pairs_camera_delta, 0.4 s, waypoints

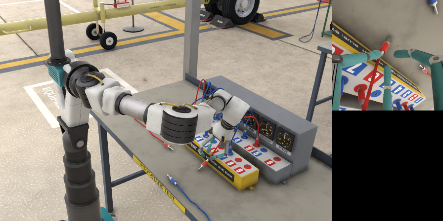R 178 189 1560, -29 66 69, -72 -63 29, 27, tips 0 -20 200, 17 10 200, -18 10 200. Base. Camera 1020, 1 -87 -49

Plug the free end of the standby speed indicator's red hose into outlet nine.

position x=-14 y=+29 z=+8 rotation rx=-1.4 ry=+1.1 rz=-12.6 thumb thumb_x=+0 thumb_y=-1 thumb_z=+0 index index_x=+0 index_y=+0 index_z=+1 middle middle_x=+0 middle_y=+0 middle_z=+0 | base forward=+0 left=+0 turn_left=+0.0
